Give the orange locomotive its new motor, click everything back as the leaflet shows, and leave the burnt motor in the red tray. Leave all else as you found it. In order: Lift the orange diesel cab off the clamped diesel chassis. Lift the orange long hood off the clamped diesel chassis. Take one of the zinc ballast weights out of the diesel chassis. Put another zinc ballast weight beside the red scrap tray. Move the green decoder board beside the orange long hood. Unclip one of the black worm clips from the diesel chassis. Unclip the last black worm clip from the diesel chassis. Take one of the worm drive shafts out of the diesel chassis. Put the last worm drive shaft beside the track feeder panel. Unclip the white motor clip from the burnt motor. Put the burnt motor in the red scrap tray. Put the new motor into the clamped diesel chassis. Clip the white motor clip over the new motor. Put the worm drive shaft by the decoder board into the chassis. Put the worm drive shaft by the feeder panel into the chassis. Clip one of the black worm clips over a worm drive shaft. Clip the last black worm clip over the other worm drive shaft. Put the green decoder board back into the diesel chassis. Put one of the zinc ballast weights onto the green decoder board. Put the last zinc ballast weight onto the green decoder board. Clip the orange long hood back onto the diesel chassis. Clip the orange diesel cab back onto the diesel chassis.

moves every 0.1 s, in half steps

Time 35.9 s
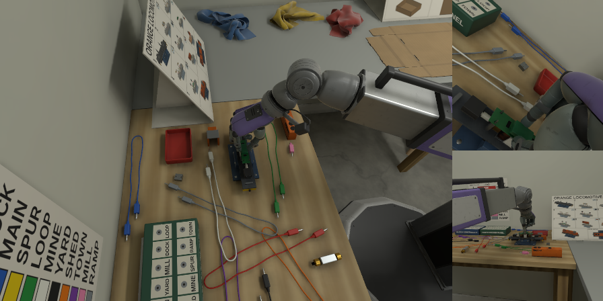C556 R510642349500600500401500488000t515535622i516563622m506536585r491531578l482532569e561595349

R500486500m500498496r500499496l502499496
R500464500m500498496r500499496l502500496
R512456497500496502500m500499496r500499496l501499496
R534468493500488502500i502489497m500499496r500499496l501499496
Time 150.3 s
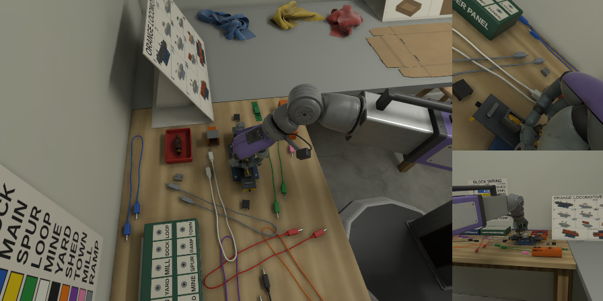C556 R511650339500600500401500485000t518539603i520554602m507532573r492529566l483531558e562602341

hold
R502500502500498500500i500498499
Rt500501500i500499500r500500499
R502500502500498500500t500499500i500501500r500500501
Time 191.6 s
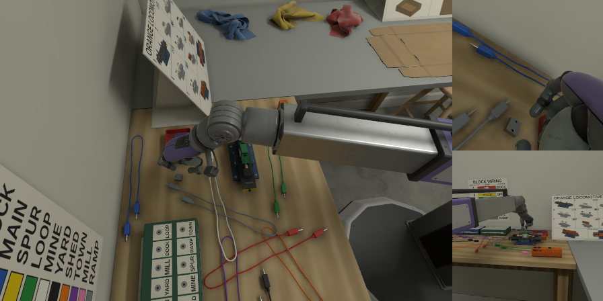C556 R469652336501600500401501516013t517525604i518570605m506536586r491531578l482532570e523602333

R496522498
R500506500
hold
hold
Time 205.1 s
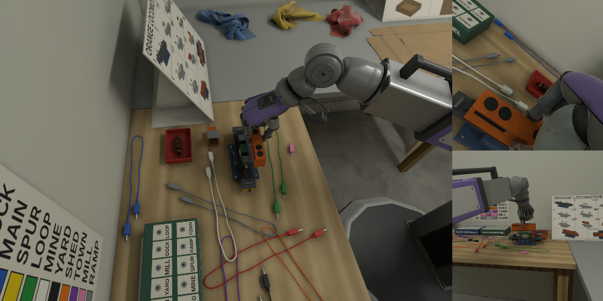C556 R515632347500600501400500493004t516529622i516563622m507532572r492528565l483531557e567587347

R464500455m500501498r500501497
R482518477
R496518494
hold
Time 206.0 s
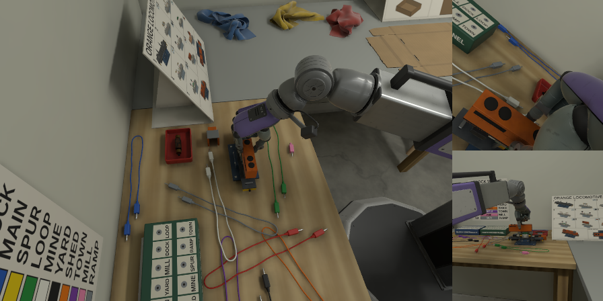C556 R511635343500600500400500492004t516529622i516563622m507533570r492529564l483531556e562589343

R498506502500498500500
R502502502
R504500502
R506500500
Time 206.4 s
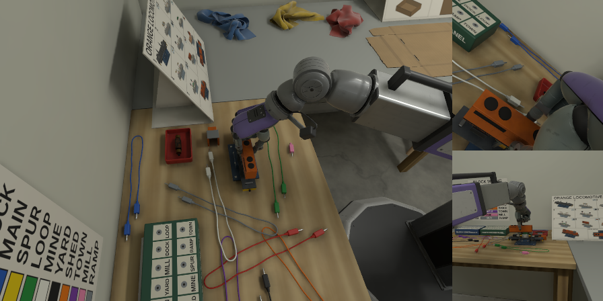C556 R511636343500600500400500491004t516529622i516563622m507533570r492529564l483531556e562590343

R504500500
R502500500
R498500500
R498504500
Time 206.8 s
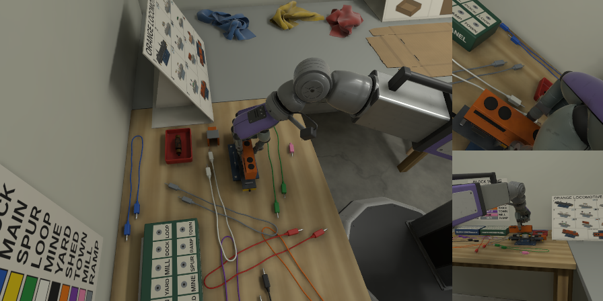C556 R511636343500600500400500491004t516529622i516563622m507533570r492529564l483531556e562590343

R500506500
R502508500
R502506500
hold
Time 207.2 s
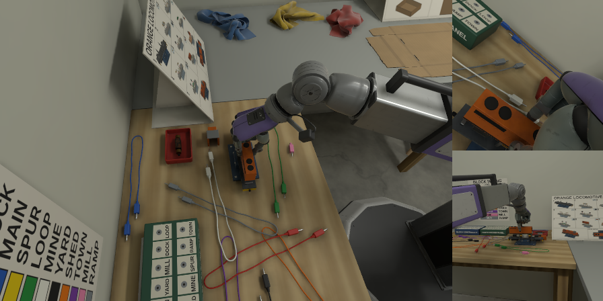C556 R510638343500600500400500491004t516529622i516563622m507533570r492529564l483531556e562592343

R504502502
hold
R500502500
R500504500
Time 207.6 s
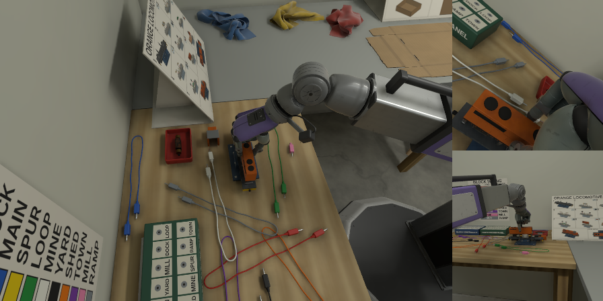C556 R511639343500600500400500491004t516529622i516563622m507533570r492529564l483531556e562592343

R500508500
R502506502
hold
hold
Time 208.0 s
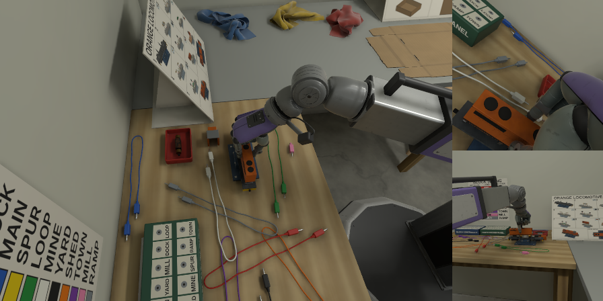C556 R511640343500600500400500491004t516529622i516564622m507533570r492529564l483531556e562594343

hold
R502510500t504532485i506469488
R502520500t505536481i507465485
R502522500t505539480i507462483
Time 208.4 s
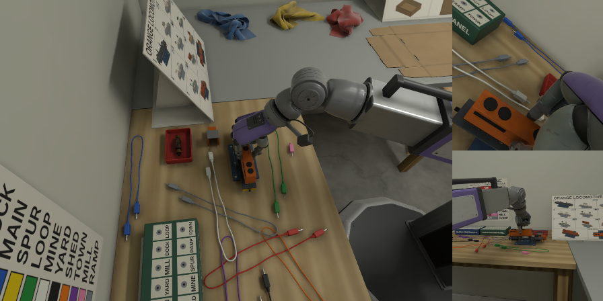C556 R511642343500600500400500491003t515530622i516563622m507533570r492529564l483531556e562595343

R502518500
R502516500
R502516502
R500522502
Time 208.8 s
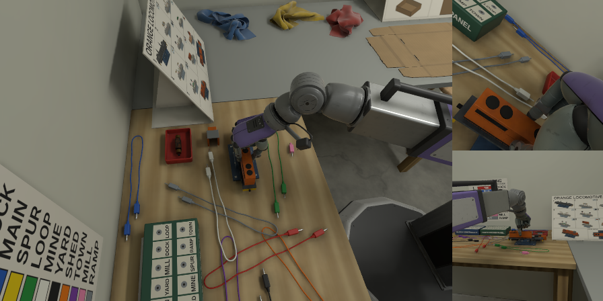C556 R511645343500600500400500491003t515530621i516564622m507533570r492529564l483531556e562598343

R500526500
hold
R500524502
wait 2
R500514502t502520493i503479494r500500499
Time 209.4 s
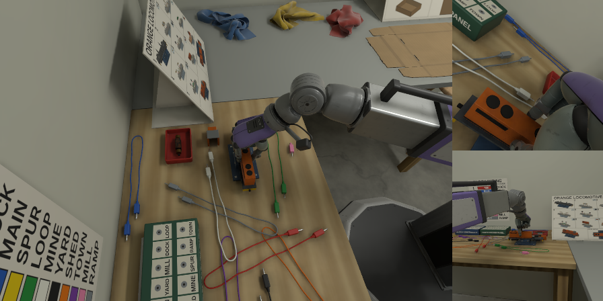C556 R511645343499600500400499491003t515531621i516564623m507533570r492529564l483531556e562598343

R502504502t500499500i500499500r500500501l500500501
R500502502i500501500r499500500l499500500
Rr500500499l500500499
Rt500500499r500500499l501500500
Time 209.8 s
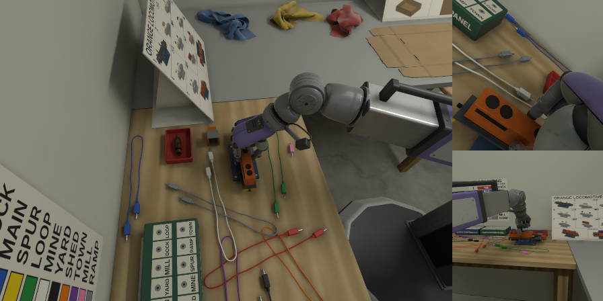C556 R510645343500600500400500491006t515528622i516566623m507533570r492529565l482531557e562598343

R502500500i500501500l501500500
Rt500496499i500504500m500500501r500500501l500500501
R502494500t500492500i500509500m500502505r499501507l500499505
R502474500t500490501i499511500m500501510r499501506l500500509
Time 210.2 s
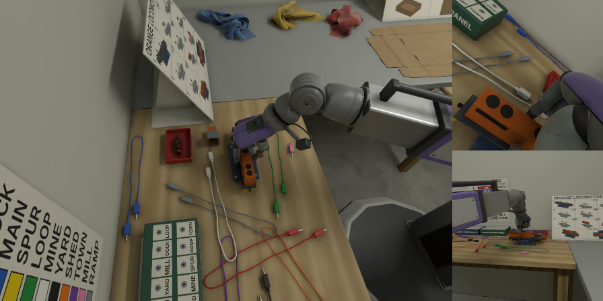C556 R511644343500600500400500491015t515523621i516572623m507534573r492529568l483531559e562598343

R498454504t500493501i499507500m499502512l500501510
R482450524t500497501m499501507r500500505l500501507
R464460545m499502504r500500505l500501504
R445482567500502500500m500501503r500501504
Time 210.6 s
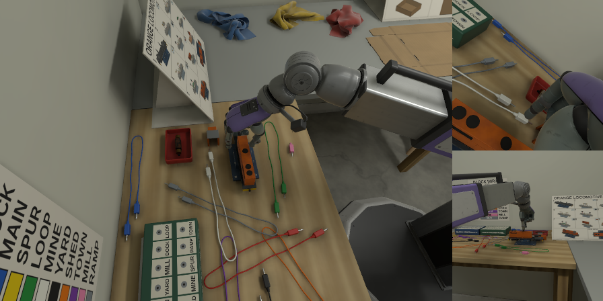C556 R505636349500600500400500491023t515518622i515577623m506535582r492530575l482531567e558590347

R434502580m500501503r500501503l500501502
R435514582500502500500m500501503l500501502
R442520573m500501503l500501503
R462528547500502502500r500501501
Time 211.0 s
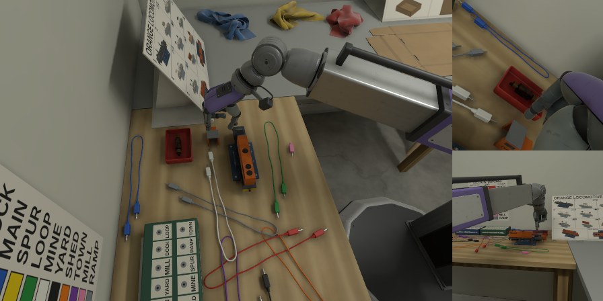C556 R492639365501600500400501492023t515518622i515577623m506536586r492531578l482532569e544591361

R484532523
R499522506
hold
hold
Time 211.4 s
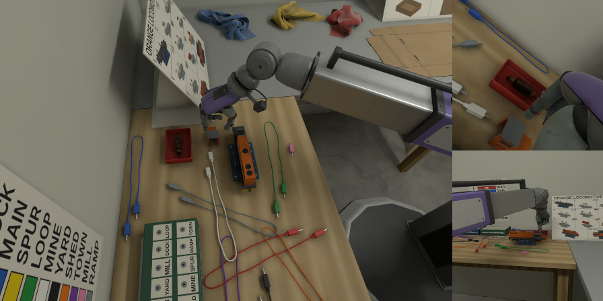C556 R491643367500600500400500493023t515518622i515577623m506536587r492532578l482533570e542595364

R502498498
hold
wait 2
R502498498
hold
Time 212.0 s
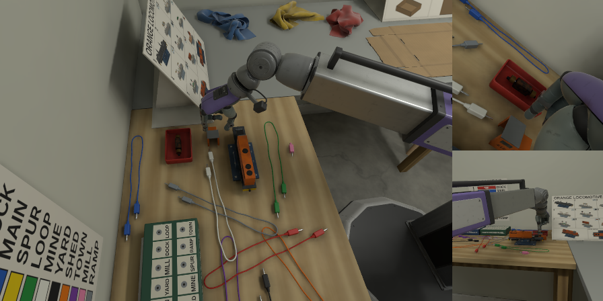C556 R491643366500600500400500493023t515518622i515577623m506536587r492532578l482533570e542596363

hold
hold
R496510500
R490524499500502500500
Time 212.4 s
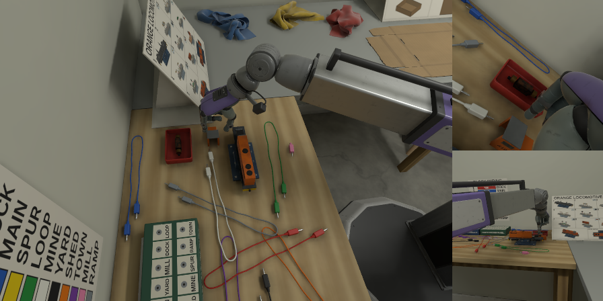C556 R490645366500600500400500493023t515518622i515577623m506536587r492532578l482533570e542596363

R490534499
R494536499
R498530500
R500524500
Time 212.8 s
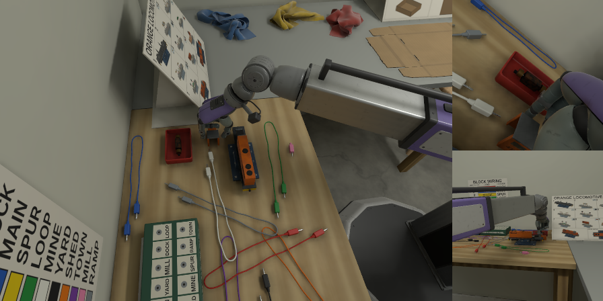C556 R489652366500600500400500494023t515518622i515577623m506536587r492532578l482533570e540602363

R502514500
hold
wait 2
Rt500503500i500502500
Rt500505500i500500499
